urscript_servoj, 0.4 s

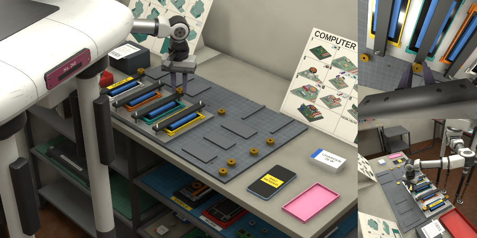R joints -49 97 97 102 85 82 110, 751 -13 920, 1 0 -100, -30 95 0, 25. Torso joints 673. Base. Camera -774 -891 1929, 73 42 -54, 49 -87 -2
servoj([-0.8513, 1.6866, 1.6920, 1.7716, 1.4867, 1.4271, 1.9241])
rq_move(198)
set_torso([0.673])
set_base([0.000, 0.000, 0.0000])

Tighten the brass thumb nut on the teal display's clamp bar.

servoj([-0.8517, 1.6682, 1.6770, 1.7692, 1.5055, 1.4449, 2.8311])
rq_move(174)
